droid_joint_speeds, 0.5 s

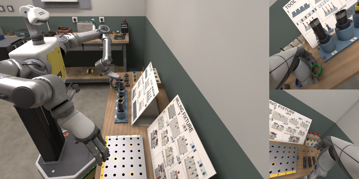R joints 45 133 -61 108 -82 43 -141, 413 -618 294, 0 0 -100, 81 -59 0, 104, tips 9 -10 133, 25 112 135, 7 113 135, -11 113 131. L joints 80 61 -100 132 -147 69 -76, 475 183 23, 0 0 -100, -100 4 0, 35, tips 14 -25 134, 25 -76 136, 7 -76 135, -11 -70 131. Torso joints 687. Base. Camera 524 -953 735, 8 83 -55, 100 -10 0

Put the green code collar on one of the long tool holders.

[0.00, 0.00, 0.00, 0.00, 0.00, 0.00, 0.00, 0.00, 0.000, 0.000, 0.000, 0.000, 0.000, 0.000, 0.000, 0.000, 0.000, 0.000, 0.000, 0.000, 0.40, 0.17, 0.11, -0.04, 0.56, -0.09, -0.28, 0.81, -0.001, -0.002, -0.001, 0.000, 0.003, -0.002, 0.000, 0.000, 0.000, 0.000, 0.000, 0.000, 0.002, 0.000, 0.000, 0.000]
